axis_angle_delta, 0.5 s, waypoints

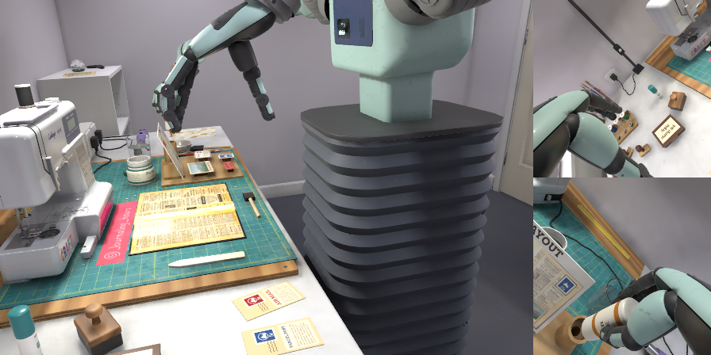R 483 -521 176, 0 0 -100, 100 1 0, 25, tips 13 18 104, 18 55 106, 3 57 105. L 402 390 330, 0 0 -100, -100 0 0, 81, tips 13 10 103, 18 -89 104, 3 -89 105. Base. Camera 446 818 416, -19 -92 -35, -97 22 -4

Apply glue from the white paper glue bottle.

right position: -7.8 2.7 0.2; rotation: 0.75 0.55 0.36 0.2; gripper: 1.1; thumb: 0.1 1.2 -0.2; index: -0.1 -0.8 -0.2; middle: 0.0 -0.3 -0.1
left position: -0.1 0.0 0.0
base: 0.0 0.0 0.0
